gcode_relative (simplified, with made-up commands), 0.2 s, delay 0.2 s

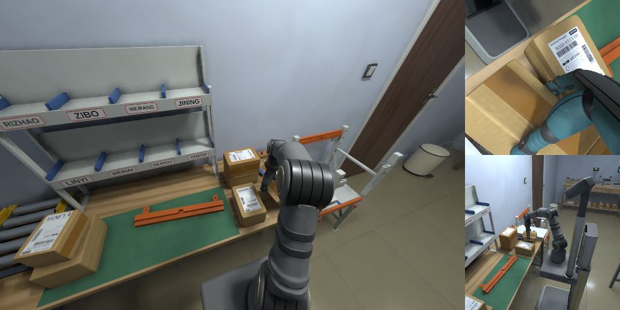R 409 -211 142, 7 -56 -82, -10 82 -57, 81, tips 12 -8 104, 18 89 104, 3 87 105. Base. Camera 21 130 711, 73 -25 -63, -33 -94 0

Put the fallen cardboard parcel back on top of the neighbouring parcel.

G91 G1 X0.4 Y6.8 Z14.0 A-5.4 B0.2 C-0.6 S68.1
